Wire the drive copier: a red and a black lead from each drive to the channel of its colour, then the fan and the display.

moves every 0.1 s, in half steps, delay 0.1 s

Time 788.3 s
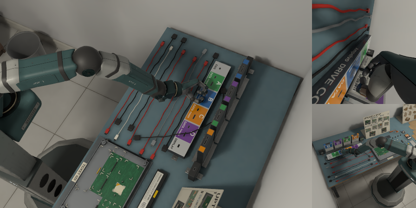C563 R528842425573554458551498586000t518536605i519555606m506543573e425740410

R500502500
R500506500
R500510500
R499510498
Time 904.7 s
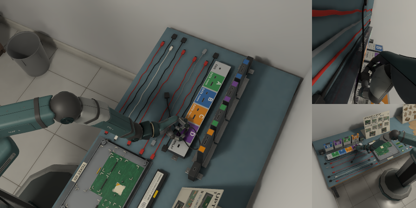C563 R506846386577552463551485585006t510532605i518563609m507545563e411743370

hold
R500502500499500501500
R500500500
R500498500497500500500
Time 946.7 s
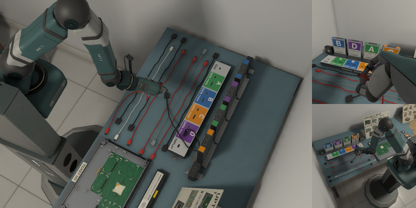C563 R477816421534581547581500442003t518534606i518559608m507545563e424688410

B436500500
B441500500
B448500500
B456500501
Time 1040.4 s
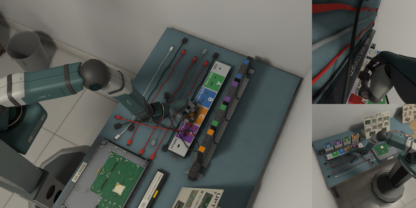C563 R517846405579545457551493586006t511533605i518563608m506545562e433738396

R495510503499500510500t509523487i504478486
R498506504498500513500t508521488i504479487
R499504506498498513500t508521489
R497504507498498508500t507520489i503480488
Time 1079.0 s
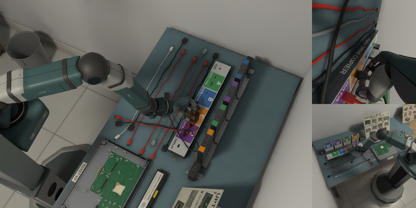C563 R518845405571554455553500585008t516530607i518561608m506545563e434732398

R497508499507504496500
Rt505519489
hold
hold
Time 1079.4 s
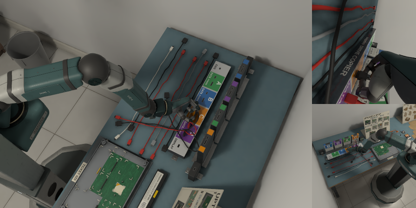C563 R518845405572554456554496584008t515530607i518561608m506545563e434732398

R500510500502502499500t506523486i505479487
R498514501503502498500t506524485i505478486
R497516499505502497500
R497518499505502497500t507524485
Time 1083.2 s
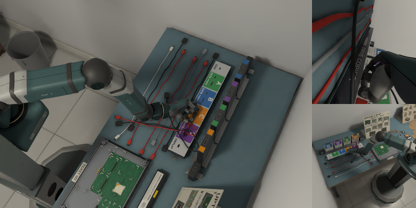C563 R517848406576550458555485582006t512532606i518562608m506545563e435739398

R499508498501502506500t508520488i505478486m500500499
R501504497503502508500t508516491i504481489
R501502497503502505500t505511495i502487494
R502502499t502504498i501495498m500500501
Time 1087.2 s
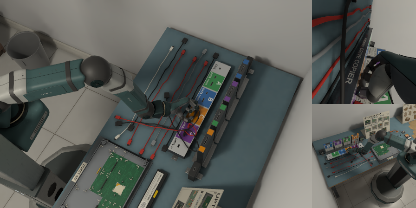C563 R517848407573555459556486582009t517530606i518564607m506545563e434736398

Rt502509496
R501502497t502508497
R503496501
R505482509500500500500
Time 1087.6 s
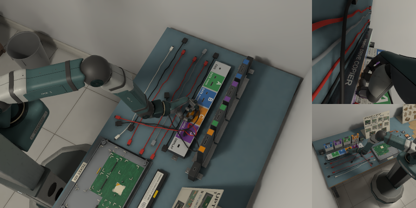C563 R517848408573555459556486582008t517531606i518564608m506545563e434736398

R508466516504500502500t502508496i501493498
R509456518511502507500t501505497i500496499m500500499
R508458514518506510500t500504498i500497500
R507470507526512515500
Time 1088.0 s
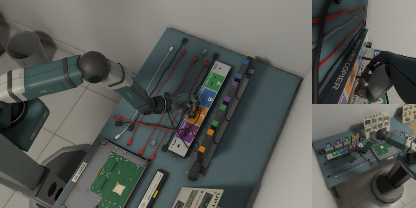C563 R518841411571559462557484580008t519531606i517564608m506545563e433728399

R504482502529514517500m500500501
R502486499529516517500
R501486497529518517500
R501486497529518517500
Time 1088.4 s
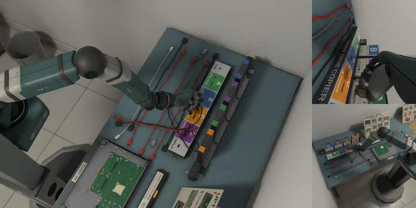C563 R519837411559574469568475569009t518531606i517565609m506545563e432723398

R499486498527518516500
R499486498527518516500
R498488501527520516500
R502488503528520515500
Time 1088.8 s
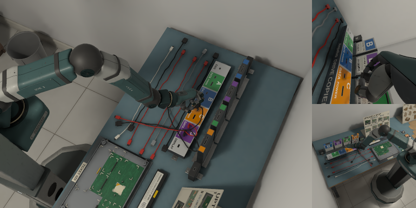C563 R518835411545587478580472553009t518531606i517565609m506545563e430718397

R504492507528520515500
R507496512527520516500
R512502519527520516500
R516506526527520516500
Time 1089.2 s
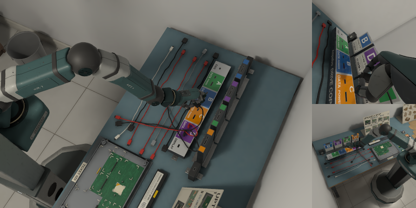C563 R519834414532594491590473535009t518531606i517565609m506545563e430717397

R516510530527520516500
R518512533527520516500
R520514537527522516500t501504498
R522516540527522516500
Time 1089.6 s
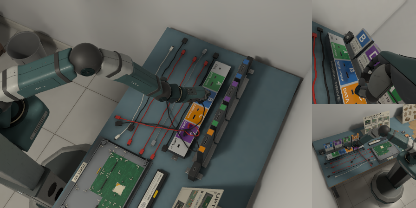C563 R522836421520598506597480515009t518531606i517565609m506545563e431722399

R521518541526522515500t501505498i501495498
R518516541524522516500t500506497
R516514542524524516500t500507497i501494497
R515514540524524516500t500508497i501493497m500500499
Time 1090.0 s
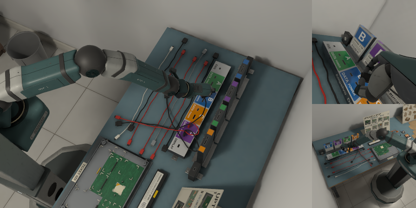C563 R526840430510597522600491496008t519531605i517565609m506545563e432730403

R513518539522524517500t500508496i501492496
R511522538522524517500t500509496
R510530531517520513500
R505538516509512506500i501492497
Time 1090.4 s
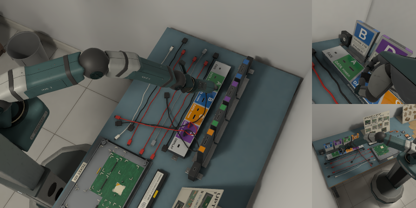C563 R528844439503593537597505478008t519531605i517564608m506545563e433739406

R500538504t500508496i501493497
R500522500t500505498i500496499
Rt500503499
Rt500505498
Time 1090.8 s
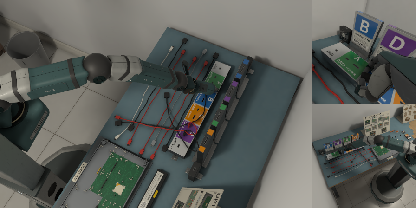C563 R529849440503592539597507475008t518531606i518564608m506545563e433744406

R498504501500500500500i501496499
Rt501507496i501495499
Rt501508496
Rt501509495i501493498
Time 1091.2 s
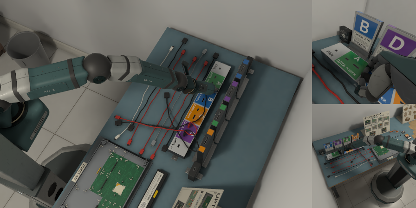C563 R529849440503592540597507475008t519531606i518564608m506545563e433744406

R500500500500500500500
hold
hold
hold
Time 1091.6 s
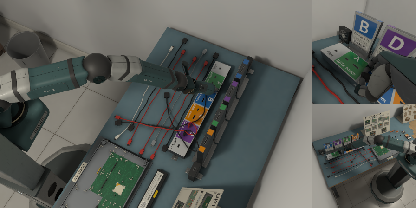C563 R529849440504592540597507475008t519531605i518564608m506545563e433744406

Rt500506497i501495498
R498504501t500502499i500498499
Rt500499500i500501500
Rt500496501i500503500
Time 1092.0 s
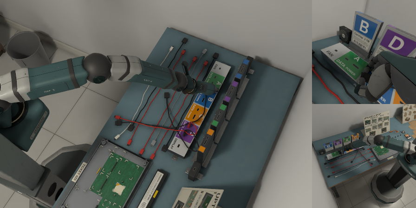C563 R529849440504592540597507475008t519531605i518565608m506545563e433744406

Rt499494501i499506500m500500501
R501504502t498493501i499506500m500499505
Rt498496500i499506500m500498507
Ri499505501m500498508
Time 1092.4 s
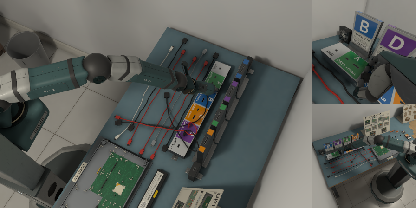C563 R529849440504592540597507475016t518525606i517568607m506544565e433744406

Rm500500506
Rm500501505
Rm500501503
hold
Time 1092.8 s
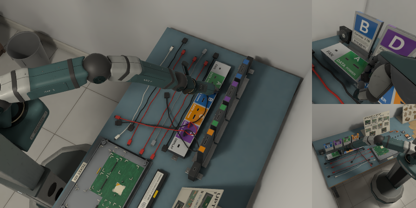C563 R529849440504592540597507475018t517524606i517570607m506544573e433744406

hold
Ri499502502
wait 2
R498504501
R498502501
R498494497
R499486494498500501500
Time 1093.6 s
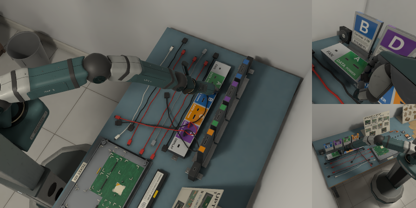C563 R529849440504592540597507475018t517524606i517571608m506544574e433743406

R499478491
R499478491i500499499
R499478491i501498499
R499480491
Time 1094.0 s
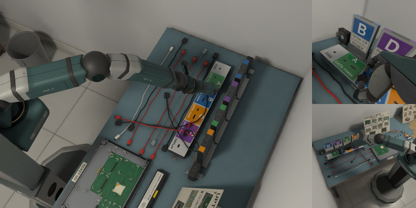C563 R529845438504592539597507475018t517524606i517572608m506544574e433738405

hold
hold
R500500500
R500500500500500500500
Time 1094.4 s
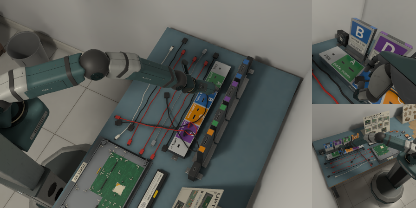C563 R529843437504592539597507475018t517524606i517570608m506544574e433737404

R500500500497498499500
R502500499490488499500
R502498499482478497500
R502498499479472496500
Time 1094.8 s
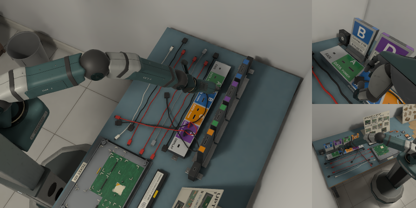C563 R529843437501595532598504483018t517524606i517570608m506544574e433737405

R502498499479472496500
R503498498479472496500
R502498496477472498500
R502496496479472496500
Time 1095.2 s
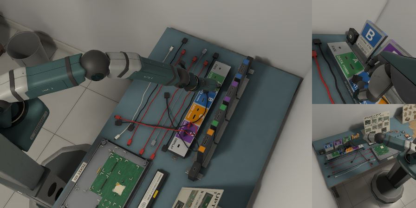C563 R529843436499599517600501503018t517524606i517570608m506544574e433738405

R502498496482474497500
R502498499487484498500
hold
hold
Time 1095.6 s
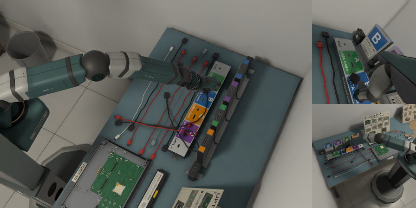C563 R529843435498600507599501516018t517524606i517570608m506544574e433739405

R500502500
R499518503
R500536504500500500500
R500538504
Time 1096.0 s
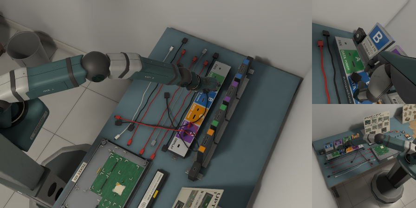C563 R529846435498600507599501516018t517524606i517570608m506544574e433743405

R499530503
R498516501
R498506501
Ri499500500
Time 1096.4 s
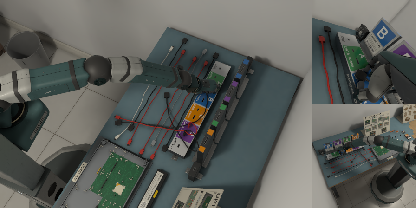C563 R529850436499600508599500516018t517524606i517570607m506544574e433746405

Rt500504500i500495500
hold
hold
Rt500503501i500496501
Ri500496501
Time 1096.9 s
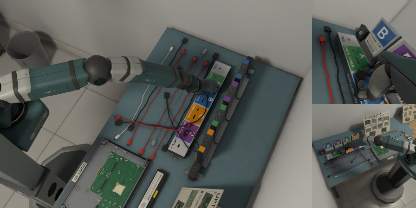C563 R529850436499600508599500516012t517527606i518565607m506544574e433746405

Ri500496501
Rt500499500i500499500
Rt500501499i500498499m500500498
Rm500500497
Rt500503499i500497499m500500497
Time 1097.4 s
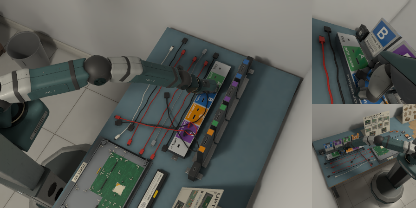C563 R529850436499600508599500516010t517528606i518563607m506544572e433746405

Rm500500497
hold
Rm500500497
hold
Rm500500497
hold
R500504500500502500500
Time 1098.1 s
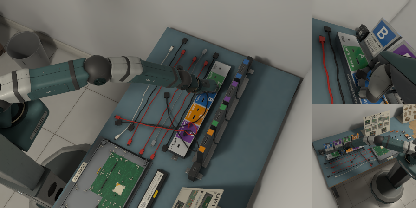C563 R529850436499600508599500516009t517529606i518563607m506544567e433746405

R499504498510512501500
R498504497517524501500
R498506497522530501500
R498506497524530501500
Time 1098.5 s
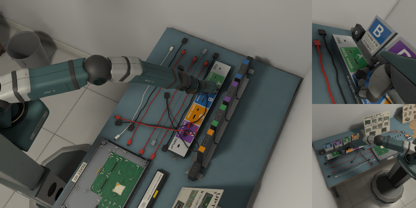C563 R529850436500598518600499502009t517530606i518564608m506544566e433745405

R496506498525530499500
R496508498525530499500
R496508498527528498500
R498508497527528495500
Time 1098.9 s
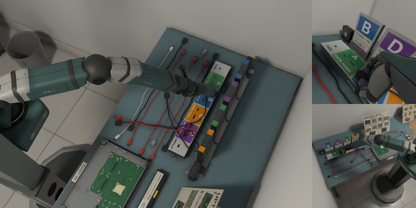C563 R529850436508593535598499481009t517530606i518564608m506544566e433743404

R496508498528528492500
R496510498528526492500
R496510498528524492500
R495510496527522490500
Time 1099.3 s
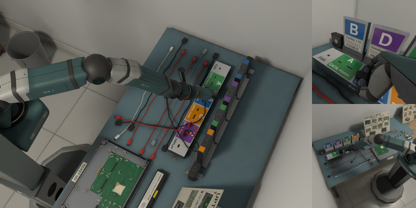C563 R530850437521584551593499463009t517530606i518564608m506544566e433743404

R496510498517514494500
hold
hold
hold
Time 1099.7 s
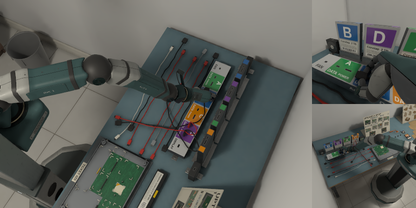C563 R530849437527579556590499457009t517530606i518564608m506544566e433743404

Rt500501500i501494498
Rt501505499i502491497
Rt501509497i502488495m500500499
Ri502488494m500501498
Rt501510496i502487494
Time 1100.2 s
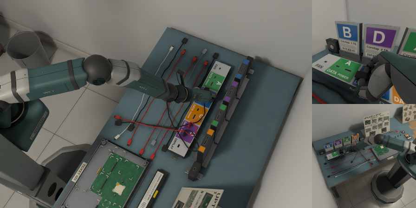C563 R530849436527579556590499457009t518530606i518563608m506544566e433743404

Rm500501498
hold
hold
R498494501
R498480501
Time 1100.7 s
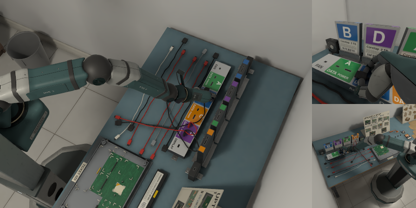C563 R529849436526579555590500457009t518530606i518563608m506545564e433742404

R499470503
R498474501
R500484500t499507497i501491495m500500499
R500496500t499504498i500494497
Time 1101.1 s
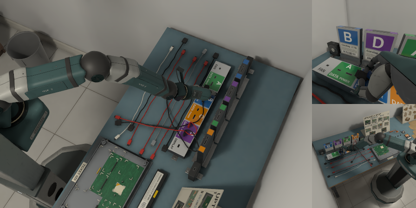C563 R529844437526579556590500457009t518530606i518562608m506545563e433738404

hold
hold
R503460498i501494497
R509420492498500501500
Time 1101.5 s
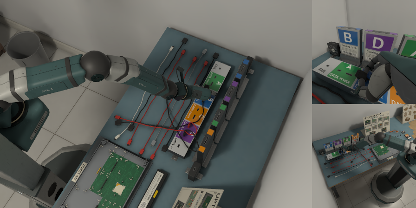C563 R530842437526579556590500457009t518530607i518563608m506545563e433735404

R521404480492498503500i501493497
R530412469486496504500
R535416462484494505500
R535420455483494506500
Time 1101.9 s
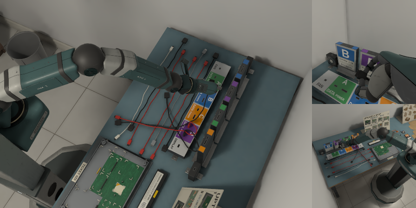C563 R535823430523584550591499459009t517530607i518563608m506545563e431722400

R534428444481494507500
R534442434479492508500
R533468428477490509500
R530496427479490511500
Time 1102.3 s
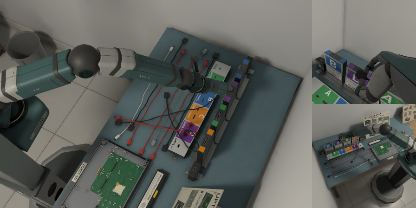C563 R542811417515591538594498465009t517530607i518563608m506545563e431719394

R522522444484492508500
R515534463490496504500
R505538481495498503500
R500534493498500501500
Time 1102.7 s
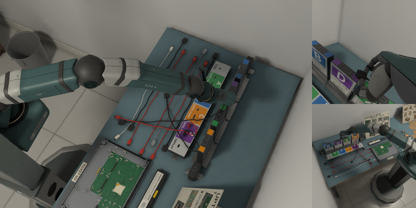C563 R545817408509595530595500469009t517530607i518563608m506545563e434727391

R499520498
hold
R500500500
hold
hold
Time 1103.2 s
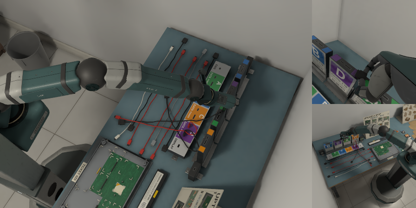C563 R545820408510595530595500469009t517530607i518563608m506545563e434729391

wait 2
R500506500t500503498i501494497
R500510500502502499500t500502499i501495498
R500508500509510495500t500501499m500500501
R500504500515516493500i501496498m500499502
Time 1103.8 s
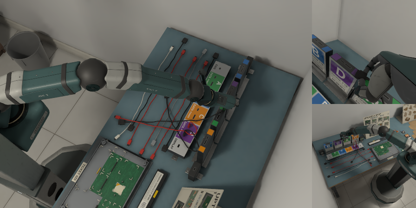C563 R545821408511594531595500468009t518530607i518563608m506545563e434729391

R499502498516518492500m500499503
R499502498516518492500t499501499m500499503
R498502501516518492500m500500503
R498502501518516491500
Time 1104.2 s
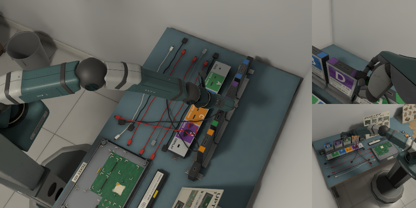C563 R545821408521589541590499456009t518530606i518563608m506544566e434727390

R498504501518516491500
R500506500519516488500
R500506500519514488500
R497506499517512489500
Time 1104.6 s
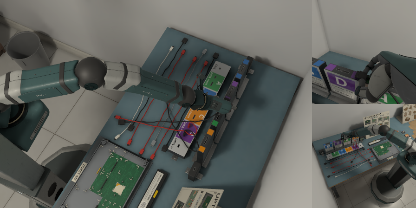C563 R546821408533581549584499445009t517530606i518563608m506544567e434727390

R499506498510508494500
R500508500
R500510500
R500510500500500500500m500500499
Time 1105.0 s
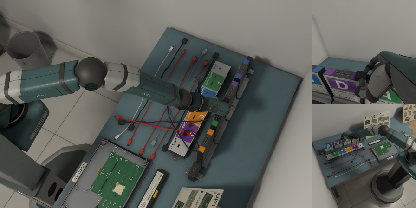C563 R546821408538576552581500441009t517530606i518563607m506544567e434727390

R499510498t500502499i500496499
hold
hold
hold
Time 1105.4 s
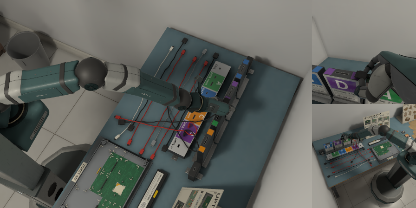C563 R546822408539576552581499441009t518530606i518563607m506544567e434727390

R500506500t500504498i501494498
Rt500508497i502490496m500500499
R500504500t500509496i502489495m500500498
Rm500500497
Rt500510496
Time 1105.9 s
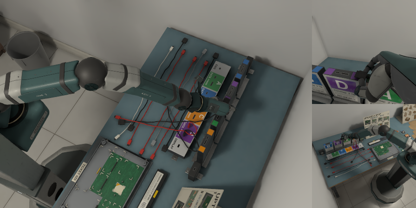C563 R546822408538576552581500441008t518530606i518563607m507544565e434727390

Rm500501498
hold
R499504498
R499500498
R497486499
R494468501
